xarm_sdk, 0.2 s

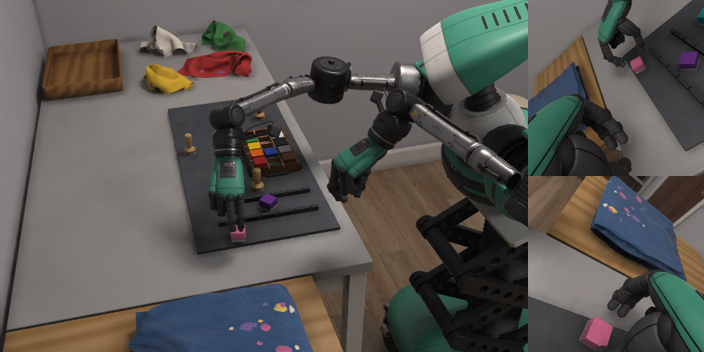R 693 13 866, 1 1 -100, 24 97 1, 42, tips 15 18 125, 24 75 126, 6 75 126, -10 40 66, -21 39 60. L 463 94 942, -2 0 -100, -100 0 2, 15, tips 15 -32 125, 24 -62 126, 6 -62 125, -10 -40 66, -21 -39 59. Base. Camera 860 1093 1721, -17 -81 -56, -97 24 -4
right.set_servo_cartesian([693.4, 12.7, 865.6, 179.5, 0.7, 166.4])
right.set_gripper_position(374)
right.move_thumb(14.8, 18.1, 124.5)
right.move_index(23.9, 75.4, 125.5)
right.move_middle(6.4, 75.2, 125.8)
right.move_ring(-10.0, 40.3, 65.9)
right.move_little(-21.1, 39.2, 59.5)
left.set_servo_cartesian([463.2, 94.1, 942.2, 179.0, 0.1, -90.3])
left.set_gripper_position(133)
left.move_thumb(14.7, -31.9, 124.6)
left.move_index(23.7, -61.6, 125.6)
left.move_middle(6.4, -62.3, 124.9)
left.move_ring(-9.7, -40.3, 65.7)
left.move_little(-21.3, -38.8, 59.4)
base.move(0.0, 0.0, 0.0)

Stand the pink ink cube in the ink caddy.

right.set_servo_cartesian([693.7, 12.7, 858.6, 179.5, 0.7, 166.4])
right.move_thumb(14.9, 18.0, 124.5)
right.move_index(23.9, 75.0, 125.5)
right.move_ring(-10.0, 40.2, 65.9)
right.move_little(-20.8, 39.3, 59.6)
left.set_servo_cartesian([463.1, 93.8, 942.2, 178.9, 0.1, -90.3])
left.set_gripper_position(137)
left.move_thumb(14.7, -32.2, 124.3)
left.move_index(23.7, -61.8, 125.5)
left.move_middle(6.3, -62.5, 124.9)
left.move_ring(-10.3, -40.1, 65.5)
left.move_little(-21.1, -38.8, 59.5)
base.move(0.1, 0.0, 0.0)
